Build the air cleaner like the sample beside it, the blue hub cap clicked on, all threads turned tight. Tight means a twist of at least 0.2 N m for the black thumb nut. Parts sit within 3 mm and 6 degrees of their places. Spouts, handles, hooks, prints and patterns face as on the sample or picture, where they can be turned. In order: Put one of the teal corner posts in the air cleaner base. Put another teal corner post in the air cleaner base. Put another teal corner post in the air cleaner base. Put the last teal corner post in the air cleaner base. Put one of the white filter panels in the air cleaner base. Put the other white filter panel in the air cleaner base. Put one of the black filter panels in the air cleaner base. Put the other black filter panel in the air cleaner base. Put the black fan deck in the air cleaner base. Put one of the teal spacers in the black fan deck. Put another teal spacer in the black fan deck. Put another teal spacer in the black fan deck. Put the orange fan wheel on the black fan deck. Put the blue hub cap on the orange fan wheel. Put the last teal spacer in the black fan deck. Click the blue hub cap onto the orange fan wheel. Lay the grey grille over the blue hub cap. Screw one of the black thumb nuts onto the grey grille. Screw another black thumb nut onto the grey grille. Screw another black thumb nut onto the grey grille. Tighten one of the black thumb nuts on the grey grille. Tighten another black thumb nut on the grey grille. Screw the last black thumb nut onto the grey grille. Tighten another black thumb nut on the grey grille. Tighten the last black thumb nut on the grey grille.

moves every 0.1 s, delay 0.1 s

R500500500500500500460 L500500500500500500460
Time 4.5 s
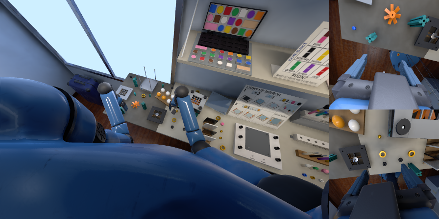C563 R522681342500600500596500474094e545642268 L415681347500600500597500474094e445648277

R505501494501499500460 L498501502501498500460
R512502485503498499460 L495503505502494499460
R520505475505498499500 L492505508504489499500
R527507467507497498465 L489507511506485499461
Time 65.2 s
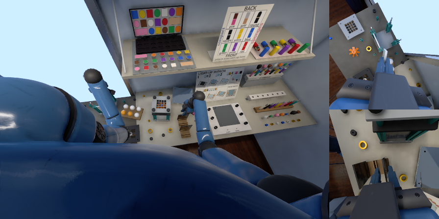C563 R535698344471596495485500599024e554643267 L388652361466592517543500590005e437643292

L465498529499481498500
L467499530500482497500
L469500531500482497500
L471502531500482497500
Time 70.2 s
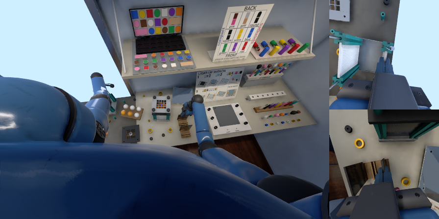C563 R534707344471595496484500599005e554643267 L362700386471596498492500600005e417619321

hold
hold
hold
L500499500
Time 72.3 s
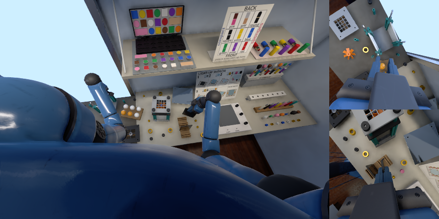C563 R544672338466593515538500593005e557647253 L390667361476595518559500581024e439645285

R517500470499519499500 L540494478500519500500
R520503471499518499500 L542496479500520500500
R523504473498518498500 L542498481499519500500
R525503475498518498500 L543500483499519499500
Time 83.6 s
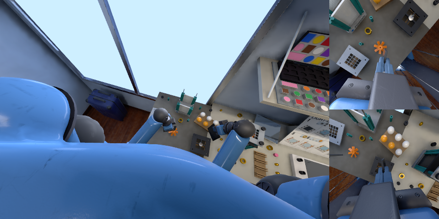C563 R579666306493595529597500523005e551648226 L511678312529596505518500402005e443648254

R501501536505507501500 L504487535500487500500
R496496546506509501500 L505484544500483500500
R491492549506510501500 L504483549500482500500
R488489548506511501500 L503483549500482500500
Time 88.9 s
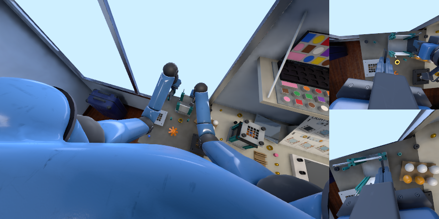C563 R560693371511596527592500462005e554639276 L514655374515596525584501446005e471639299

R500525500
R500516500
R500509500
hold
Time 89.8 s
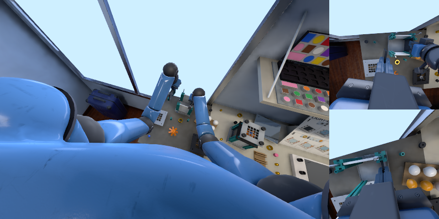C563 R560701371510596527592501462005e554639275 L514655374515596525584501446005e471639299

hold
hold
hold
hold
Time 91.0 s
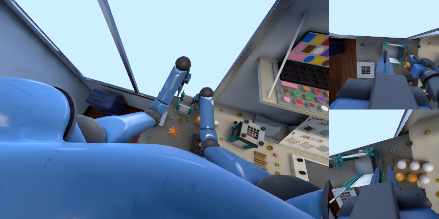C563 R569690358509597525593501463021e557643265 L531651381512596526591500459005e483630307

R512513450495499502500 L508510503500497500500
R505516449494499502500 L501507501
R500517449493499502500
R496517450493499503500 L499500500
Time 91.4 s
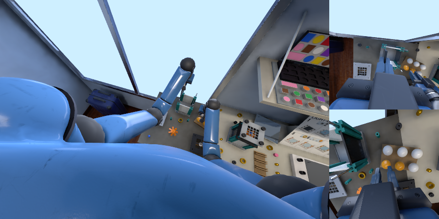C563 R573697336506598516594500465021e557648248 L534654382511596527592500462005e484630308

R494518450492499503500
R492518450492498502500
R490517450494498502500
R490517450495499502500
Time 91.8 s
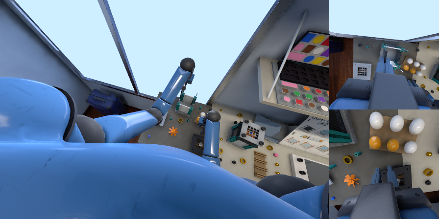C563 R569705314502600506594500467021e554649231 L534654382511596527592500462005e484630307

R491517451496499502500
R496516454497498501500
R502514459498498500500
R507510471498499500500
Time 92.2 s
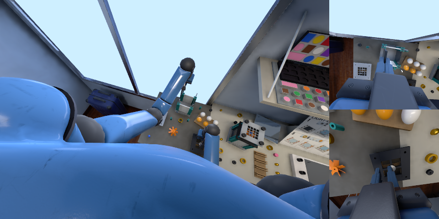C563 R568712294500600501595500469021e551647215 L534654382511596527592500462005e484630308

R509506483
R507504492
R503502497
hold
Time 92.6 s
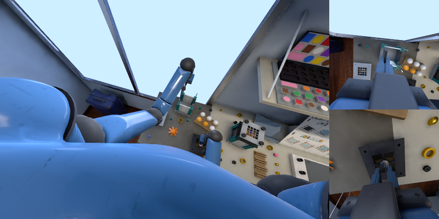C563 R571714289500600501595500469021e548646212 L534654382511596527592500462005e484630307

hold
R501511500 L500504498500499500500
R501523500 L500512498
R501523499 L500526499
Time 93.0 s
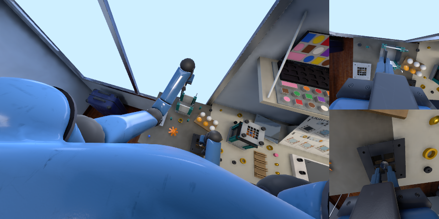C563 R571719289500600500595500469021e549646213 L534656382511596527593500463005e483631307

R501517499500500500479 L500536500
R500509500 L500535500
L500528500
L500517499
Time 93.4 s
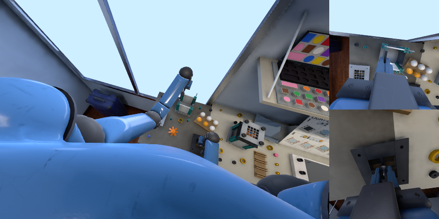C563 R571724289500600500595500469021e549646214 L534671382511596527593500462005e481633303

L500508499
L500504500
L500504500
hold
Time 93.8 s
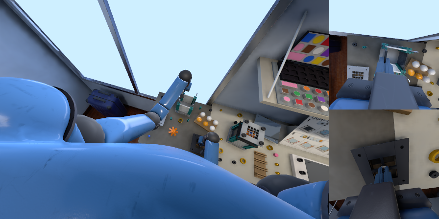C563 R571723289500600500595500469005e549646214 L534674382511596527593500462005e481634303

hold
hold
L500507500
L500516500
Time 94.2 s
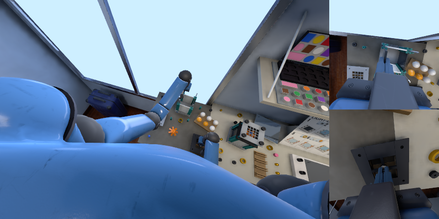C563 R571723289500600500595500469005e549646214 L534675382511596527593500462005e481634303

L499525500
L499532500
L500535500
L500534500
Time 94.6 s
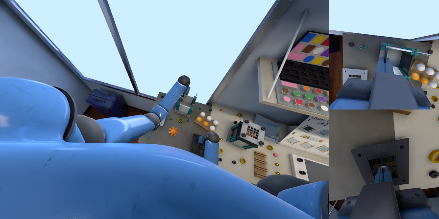C563 R571723289500600500595500469005e549646214 L534689382511596527593500463005e480635302

L500529500
L500524499
L500516499
L500509500
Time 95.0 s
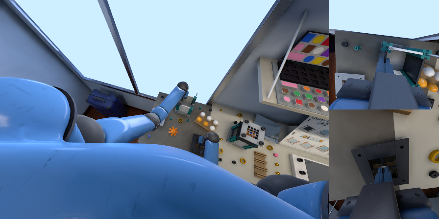C563 R571723289500600500595500469005e549646214 L534700382511596527593500462005e480634302

L500503500
hold
hold
L500500500500500500516
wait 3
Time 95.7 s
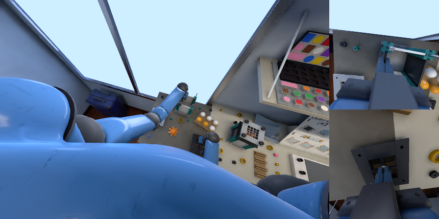C563 R571724289500600500595500469005e549646214 L534701382511596527593500462005e480634303

hold
hold
hold
hold
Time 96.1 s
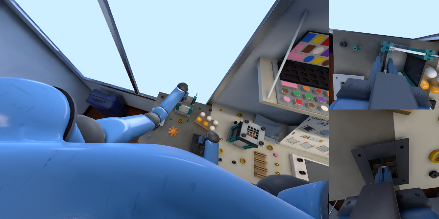C563 R571723289500600500595500469005e549646214 L534701382511596527593500462021e480634303

R500492500 L500488499
R500484501 L498477500
R497472505503500499500 L490474504501499500500
R492462510505500498500 L479479509500497500500
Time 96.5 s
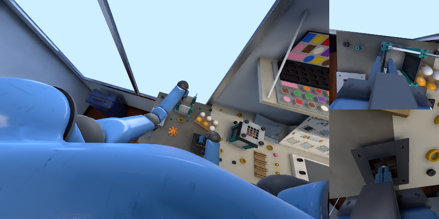C563 R571717290501600502595500469005e548646212 L532693383511596527593500463021e479635301

R488457518506500498500 L468491515500496500500
R486456527507500498500 L460504518500496500500
R486458534507500498500 L458512520500496500500
R486461537507500498500 L460515519500497500500
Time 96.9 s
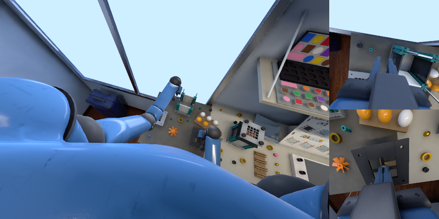C563 R565698301504599512595500469005e552647215 L516693390509596528595500469021e473636303

R485463539506500498500 L467514515500497500500
R486464540505501499500 L476510511
R487466541504501499500 L487504506501499500500
R487469542 L496501501
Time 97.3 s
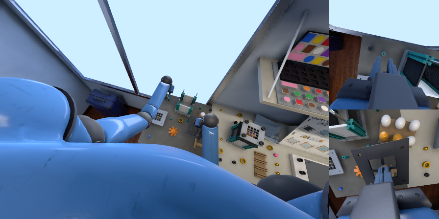C563 R559682318507598520595500468005e555649230 L505698395509596528596500471021e469637304

R488471544501501500500
R489472546
R490475546500501500500
R490478548498501501500
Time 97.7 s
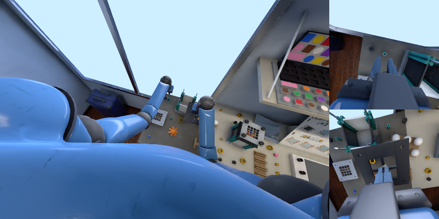C563 R553670338507598520594500467005e553647254 L505698395508595529596500471021e469637304

R491481549496502502500
R493483550495502502500
R495488550495502502500
R496494550494502503500
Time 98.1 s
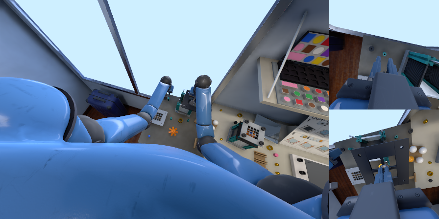C563 R550664360505599512593500464005e552637280 L505698395508595529596500472021e469637304

R497503546494502503500
R498510540494502503500
R497514526495501503500
R497513513497501502500
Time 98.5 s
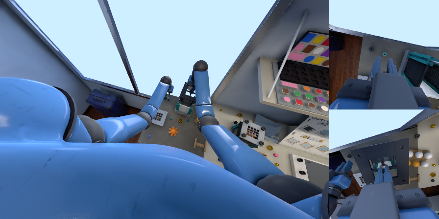C563 R548667377501600501592500462005e552623297 L505698394508595529596500472021e469637304

R498509504
R499504500
hold
hold
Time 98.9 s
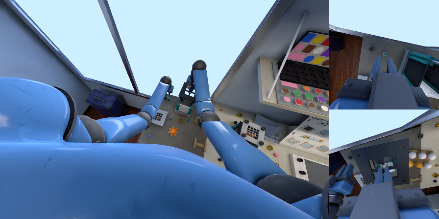C563 R547670379500600501592500461005e552622299 L505698395508595529596500472021e469637304

hold
hold
R496504489
R492508480
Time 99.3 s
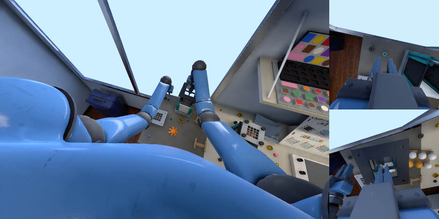C563 R547671377500600500592500461005e551623297 L505698394508595528596500472021e469637304

R494511485
R498510495
R499509499
R500508500
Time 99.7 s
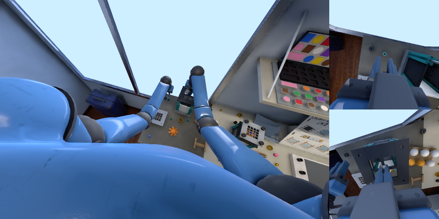C563 R545676373500600501592500461005e551627294 L505698395508595529596500472021e469637305

R500507501
R500506500
hold
hold
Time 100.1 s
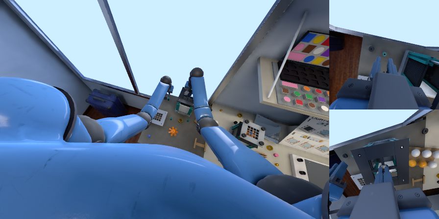C563 R545679373500600500592500461005e551627293 L505698394508595529596500472021e469637304

hold
hold
hold
R500500500
R500501500
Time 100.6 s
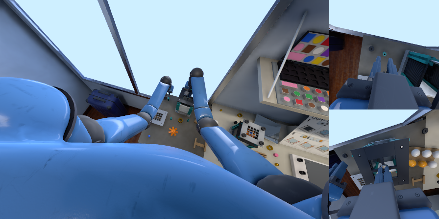C563 R545679373500600501592500461005e551627293 L505698395508595529596500472021e469637304

R500503500
R500504500500501500500
R500503500
hold
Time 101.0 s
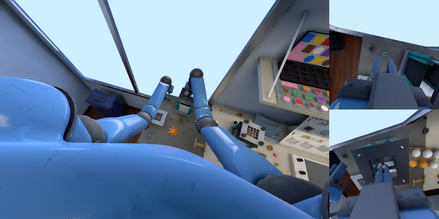C563 R545680373500600500592500460005e551627294 L505698395508595529596500472021e469637304

hold
hold
R500504499
R500510499
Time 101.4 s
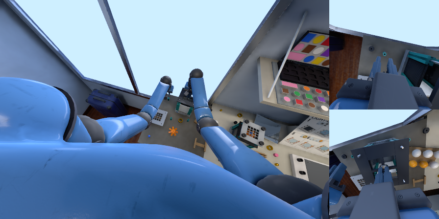C563 R545681373500600500592500460005e551627293 L505698395508595529596500472021e469637304

R500516500
R500519500
R500518500
R500515500
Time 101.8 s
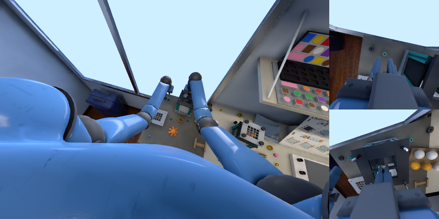C563 R545689373500600500592500460005e551627293 L505698395508595529596500472021e469637304

R500509500
R500504499
R500501499
hold
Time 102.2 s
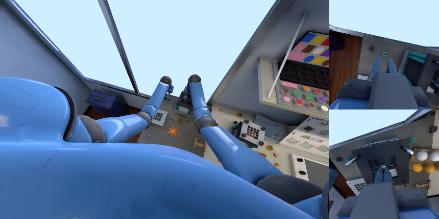C563 R546692373500600501592500460005e551627294 L505698395508595529596500472021e469637304

hold
R500500500500500500514
hold
hold
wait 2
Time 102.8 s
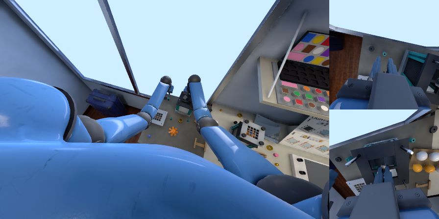C563 R546693374500600500592500460019e551627294 L505698395508595529596500472021e469637304

hold
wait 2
R499487499
R500473499500499500513
R504467494503498499500
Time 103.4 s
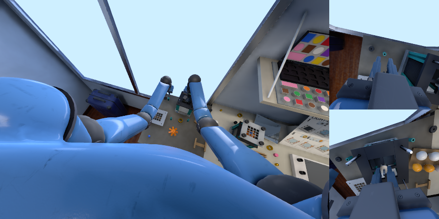C563 R545689373500600501592500460019e551627293 L505698395508595529596500472021e469637304

R508467485505497498500
R509472471507497497500
R509479460508496497500
R506492454508496497500
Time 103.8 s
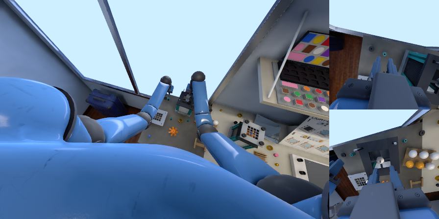C563 R549675364503600510594501465032e552637278 L505698394508595528596500471021e469637304

R503506453507496496500
R500522459507496496500
R499533468508496497500
R501534480507497498500
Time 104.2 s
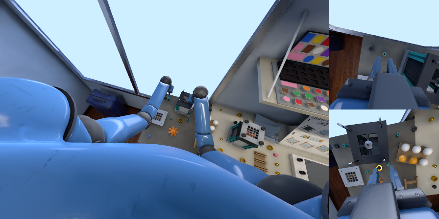C563 R550680346507597522596500471032e553647254 L505698395508595529596500471021e469637305

R503527490505498499500
R502516497
hold
R500500500
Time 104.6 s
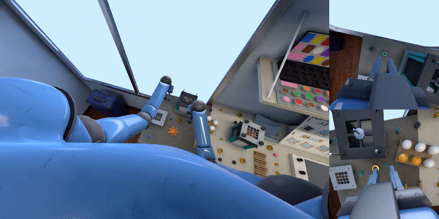C563 R550690342507596528596500473032e553648248 L505698395508595529596500472021e469637304

hold
hold
R500504500e500505500 L500504500e500505501
R500513500e500513500 L500513500e500513501
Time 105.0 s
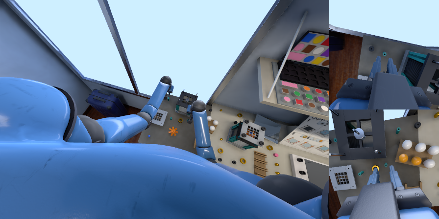C563 R551690342507596528596500473032e554648247 L505698395508595529596500472021e469637304

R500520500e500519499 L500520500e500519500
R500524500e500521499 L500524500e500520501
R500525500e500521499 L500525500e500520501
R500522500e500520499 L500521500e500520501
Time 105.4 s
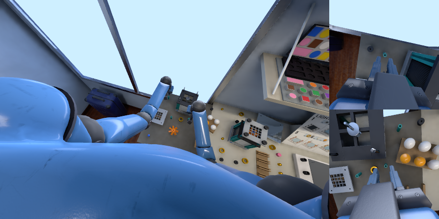C563 R551692342507596528596500473032e554649247 L505699395508595528596500472021e469638304

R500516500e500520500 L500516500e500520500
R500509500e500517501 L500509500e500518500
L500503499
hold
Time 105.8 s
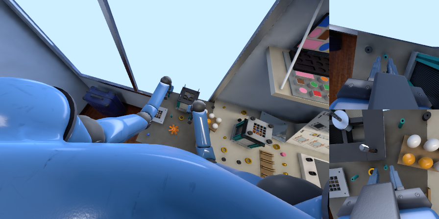C563 R551690342507596528596500473032e554648248 L505697395508595529596500472021e469637304

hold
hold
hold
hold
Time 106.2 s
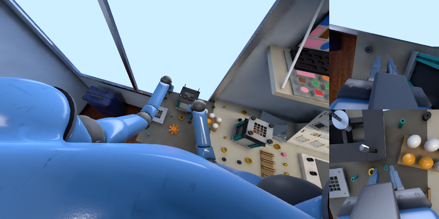C563 R551690342507596528596500473032e554648248 L505697395508595529596500472021e469637304

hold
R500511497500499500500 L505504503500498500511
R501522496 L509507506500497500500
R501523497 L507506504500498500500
